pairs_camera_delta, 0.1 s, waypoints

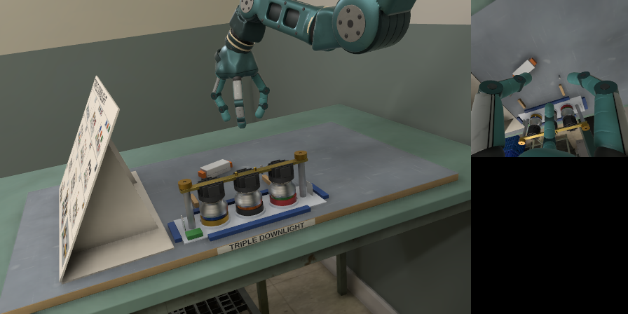R 15 -93 933, 12 93 36, 84 10 -53, 68, tips 0 -42 153, 37 21 152, -37 21 152. Base. Camera 1219, -11 -93 -36

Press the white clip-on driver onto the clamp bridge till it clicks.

position x=+0 y=+1 z=+3 rotation rx=-0.2 ry=+0.0 rz=+0.0 grip=-1 thumb thumb_x=+0 thumb_y=+0 thumb_z=+0 index index_x=+0 index_y=+0 index_z=+0 middle middle_x=+0 middle_y=+0 middle_z=+0
